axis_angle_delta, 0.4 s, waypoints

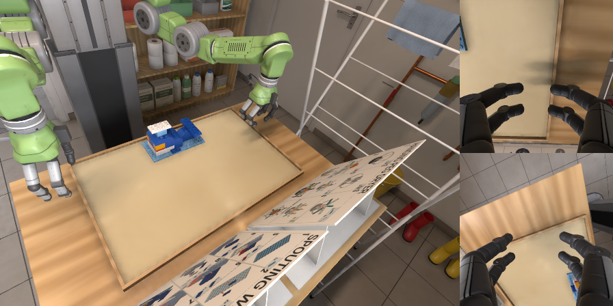R 473 -250 983, 0 0 -100, -94 33 0, 76, tips 18 -46 147, 18 46 147, -18 46 146, -18 -46 146. L 494 339 931, 0 0 -100, -1 100 0, 37, tips 18 27 130, 18 -26 131, -18 -26 130, -18 26 130. Base. Camera 921 -207 1448, -48 51 -71, 61 78 15

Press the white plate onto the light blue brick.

done
